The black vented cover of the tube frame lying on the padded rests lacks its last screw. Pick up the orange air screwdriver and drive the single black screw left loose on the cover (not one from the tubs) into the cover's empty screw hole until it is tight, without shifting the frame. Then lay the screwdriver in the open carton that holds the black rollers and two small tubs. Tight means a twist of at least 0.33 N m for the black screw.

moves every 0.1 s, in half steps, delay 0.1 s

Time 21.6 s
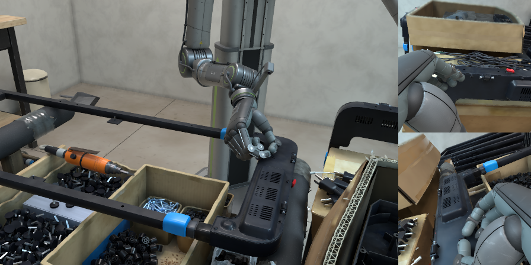C527 R544601416559557443430500428000t521543628i522567629m507552588r489547578l474547571e500585546 L672574435434575500511510599114t518513647i525376648m505376649r485375645l467377622e685555538

Rt500503500i500495500
Rt500504500
Rt500499500i500499500
Rt500501499i500499499m500500498r500501499l501500498
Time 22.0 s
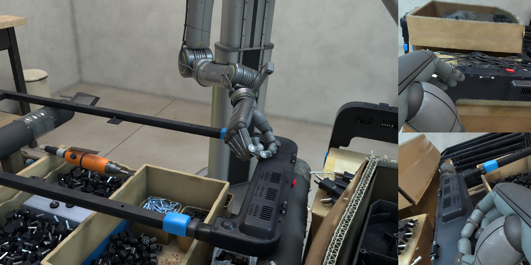C527 R544601416559557443430500428000t521545629i522565631m507552588r489547578l474547571e500585546 L672573435434575500511510599114t518513647i525376648m505376649r485375645l467377622e685555538

Ri500499498m500500497r500501498l501500497
Rt500502499i500498499m500500497r500501497
Rm500500497l500500498
Rr499500498
